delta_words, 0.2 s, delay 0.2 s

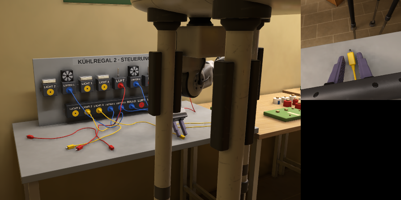R 147 485 1319, 31 76 -57, -87 -2 -50, 28. Base. Camera 508, 0 24 97, 100 0 0

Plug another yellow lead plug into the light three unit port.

R down 4 tipaway 0 close 28 B500500500
